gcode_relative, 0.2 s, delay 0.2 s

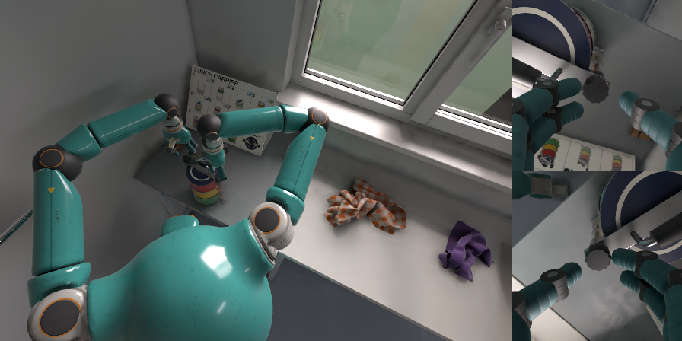R 320 -183 234, 0 0 -100, 100 7 0, 30, tips 0 -22 145, 12 21 146, -12 29 149. L 444 -97 232, -1 -1 -100, 54 84 -1, 32, tips 0 29 147, 12 -21 147, -12 -19 145. Base. Camera -151 -88 997, 47 -24 -85, -41 -91 4

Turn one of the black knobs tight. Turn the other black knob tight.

T1 G91 G1 X0.9 Y-0.2 Z0.4 A0.2 B0.0 C23.1 S31.1
T1 M100 (middle) 0.0 -1.0 -0.1
T2 G91 G1 X-1.3 Y-0.2 Z-0.8 A0.3 B0.2 C21.9 S32.1
T2 M100 (index) 0.0 1.5 -0.3
